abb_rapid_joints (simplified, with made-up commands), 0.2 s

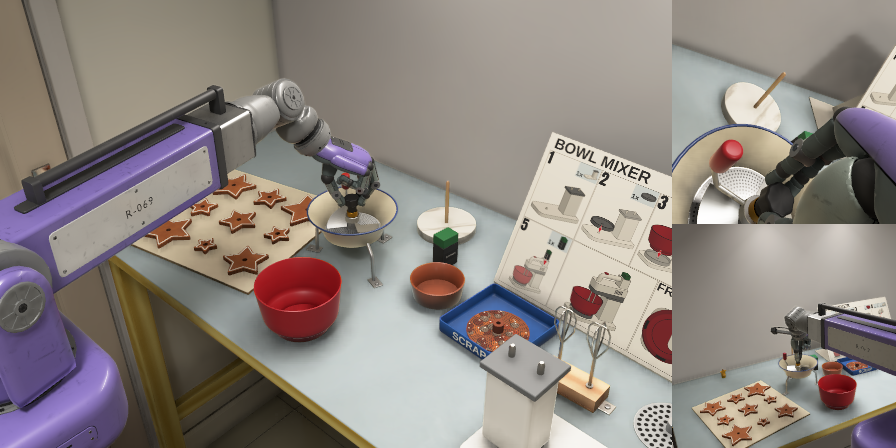R joints -10 89 53 -29 -64 53, 676 40 988, 1 0 -100, 81 -59 0, 18, tips 14 30 122, 24 63 123, 7 63 123, -8 28 64, -17 31 56. Torso joints 698. Base. Camera -107 -759 1683, 57 61 -56, 71 -71 -5
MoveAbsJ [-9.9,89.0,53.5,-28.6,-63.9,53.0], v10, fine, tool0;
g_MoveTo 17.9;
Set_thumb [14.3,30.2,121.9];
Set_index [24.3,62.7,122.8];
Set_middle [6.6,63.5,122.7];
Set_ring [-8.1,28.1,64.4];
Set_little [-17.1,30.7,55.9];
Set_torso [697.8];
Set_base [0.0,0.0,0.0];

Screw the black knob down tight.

MoveAbsJ [-10.6,89.0,58.6,-30.5,-66.5,57.7], v150, fine, tool0;
g_MoveTo 2.9;
Set_thumb [18.3,51.8,113.4];
Set_index [22.3,50.7,119.8];
Set_middle [5.6,53.0,118.2];
Set_ring [-8.1,28.7,62.9];
Set_little [-16.6,30.8,57.2];
Set_base [0.0,0.1,0.0];
